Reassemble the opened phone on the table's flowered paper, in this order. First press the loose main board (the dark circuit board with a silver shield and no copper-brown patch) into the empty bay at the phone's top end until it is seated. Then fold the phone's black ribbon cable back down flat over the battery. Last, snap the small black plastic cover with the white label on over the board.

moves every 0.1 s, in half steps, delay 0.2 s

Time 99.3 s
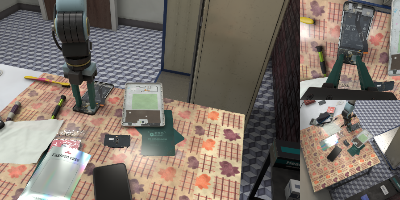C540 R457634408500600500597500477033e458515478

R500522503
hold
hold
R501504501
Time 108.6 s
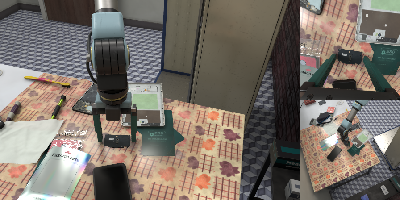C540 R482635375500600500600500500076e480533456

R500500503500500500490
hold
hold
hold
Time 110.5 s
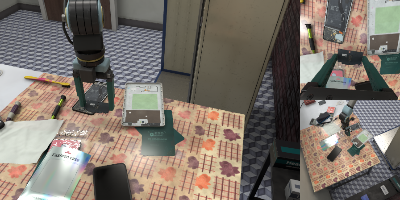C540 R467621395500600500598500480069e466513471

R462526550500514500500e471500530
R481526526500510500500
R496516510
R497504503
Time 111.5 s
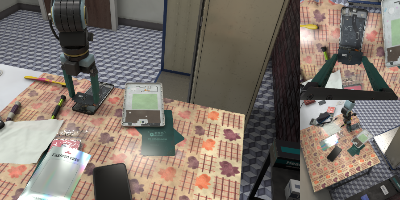C540 R456627408500600500595500467069e458510481

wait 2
R501498501
hold
R500502500
R499510501
R499518501
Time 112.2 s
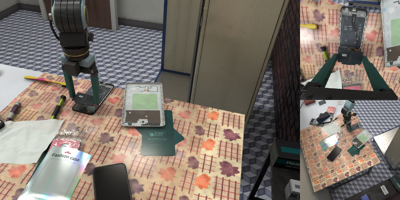C540 R456627408500600500595500467069e458510481

R501520501
R501520501
R500516500
R500512500
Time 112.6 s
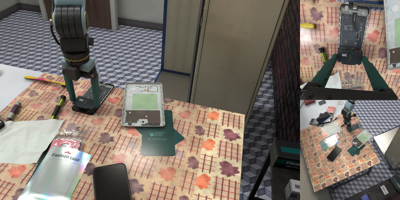C540 R456631408500600500595500467069e458512480

R501508501
R500504503
hold
R500498500500500500510
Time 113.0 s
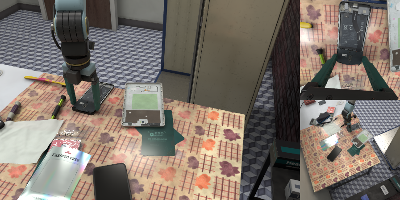C540 R456634408500600500595500468069e458514479

R500498500500500500505
hold
hold
R501492501
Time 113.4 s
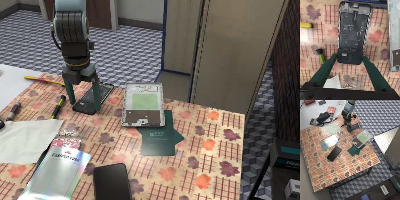C540 R456634408500600500595500468074e458514479

R501480501
R500478500500500500472
R499490501
R499500501
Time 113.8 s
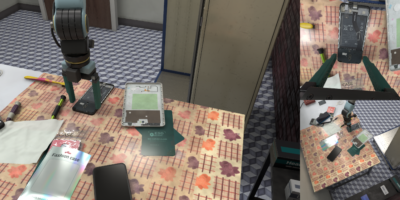C540 R456632408500600500595500467074e458513479

R501506501
R501506501
hold
R500498500
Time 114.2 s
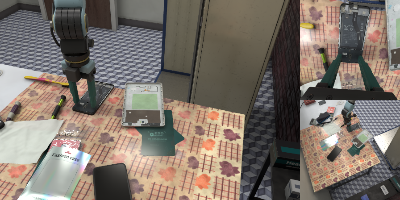C540 R456632408500600500595500468046e458513479

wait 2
R501502501
R503506500
R501512501
R501514501
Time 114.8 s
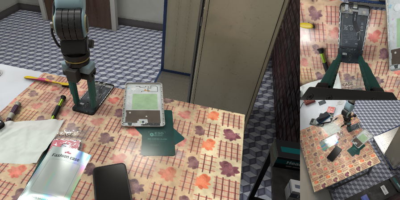C540 R456632408500600500595500468046e458513479

R501514501
R503520503
hold
R501520504
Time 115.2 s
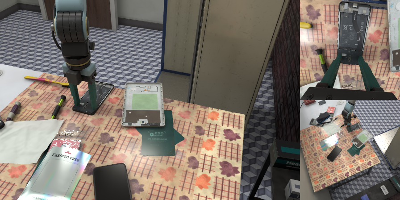C540 R456634408500600500595500467046e458514478

hold
hold
R501530504
R503540506
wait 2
R503514503e496512498
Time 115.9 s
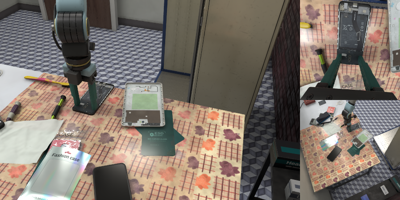C540 R456634408500600499595500467046e458514478

R501490501e497496506
R501466501e501478510
R500440500500500500534e505462514
R500422500e507452519
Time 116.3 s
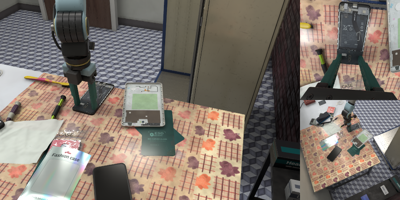C540 R456633408500600500595500468046e458514479

R501414499e507450521
R500424500e505458520
R501446501e505470514
R501472501e504484507
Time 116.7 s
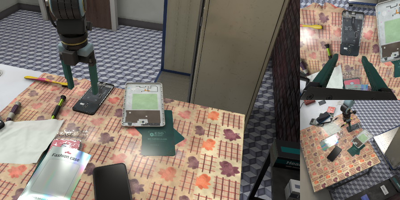C540 R456617408500600500595500468070e459505482

R501490501e501496501
Re500502500
hold
hold
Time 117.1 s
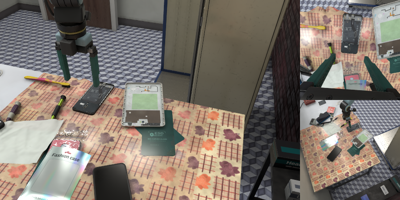C540 R457612408500600500595500468080e460501484

hold
hold
hold
hold
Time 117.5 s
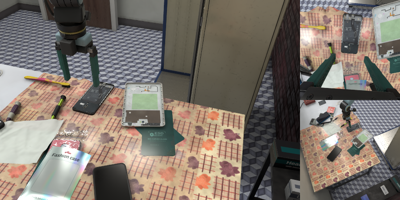C540 R457612408500600500595500468080e460501485

hold
hold
hold
hold
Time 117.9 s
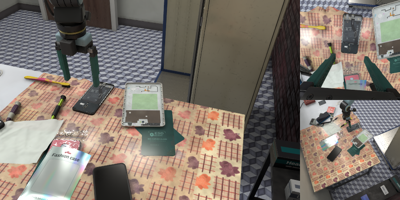C540 R457612408500600500595500468080e460501485

done
